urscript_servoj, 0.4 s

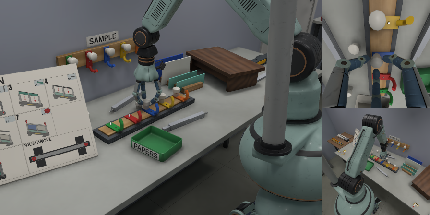R joints -10 38 102 -3 33 -139, 479 85 75, -1 -1 -100, -87 49 0, 37, tips 0 -27 147, 23 13 147, -23 13 146. Torso joints 279. Base. Camera -363 905 662, 60 -65 -47, -72 -69 4
servoj([-0.1701, 0.6709, 1.7742, -0.0500, 0.5735, -2.4188])
rq_move(189)
set_thumb([0.000, -0.027, 0.147])
set_index([0.023, 0.013, 0.147])
set_middle([-0.023, 0.013, 0.146])
set_torso([0.279])
set_base([0.000, 0.000, 0.0000])

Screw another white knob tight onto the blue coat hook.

servoj([-0.1694, 0.6761, 1.7740, -0.0459, 0.5679, -2.9517])
rq_move(190)
set_index([0.023, 0.013, 0.146])
set_middle([-0.022, 0.013, 0.146])
set_base([0.000, 0.000, -0.0001])
